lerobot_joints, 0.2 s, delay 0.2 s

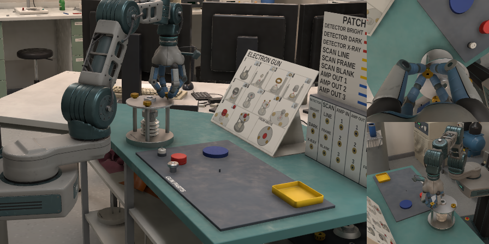R joints -22 -32 25 76 -1 79 -144, 473 407 162, 0 0 -100, -95 -30 0, 20, tips 0 -20 156, 19 0 156, 0 20 157, -20 0 157. Torso joints 586. Base. Camera 217 -1446 625, 16 94 -29, 99 -16 2
{"j1.pos": -21.5, "j2.pos": -31.5, "j3.pos": 24.9, "j4.pos": 75.6, "j5.pos": -0.7, "j6.pos": 79.4, "j7.pos": -143.8, "grip.pos": 13, "thumb_x.pos": 0.0, "thumb_y.pos": -19.5, "thumb_z.pos": 156.4, "index_x.pos": 19.4, "index_y.pos": 0.0, "index_z.pos": 156.2, "middle_x.pos": 0.0, "middle_y.pos": 19.7, "middle_z.pos": 156.7, "ring_x.pos": -19.9, "ring_y.pos": 0.0, "ring_z.pos": 156.5, "t1.pos": 586.0, "forward.pos": 0.0, "left.pos": 0.0, "turn_left.pos": 0.0}

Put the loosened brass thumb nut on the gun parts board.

{"j1.pos": -22.0, "j2.pos": -30.4, "j3.pos": 23.7, "j4.pos": 75.1, "j5.pos": -0.8, "j6.pos": 81.1, "j7.pos": -139.2, "grip.pos": 3, "thumb_x.pos": 0.0, "thumb_y.pos": -14.4, "thumb_z.pos": 154.3, "index_x.pos": 10.4, "index_y.pos": 0.0, "index_z.pos": 152.2, "middle_x.pos": -1.0, "middle_y.pos": 8.7, "middle_z.pos": 151.7, "ring_x.pos": -9.8, "ring_y.pos": 0.0, "ring_z.pos": 152.4, "t1.pos": 586.0, "forward.pos": 0.0, "left.pos": 0.0, "turn_left.pos": 0.0}
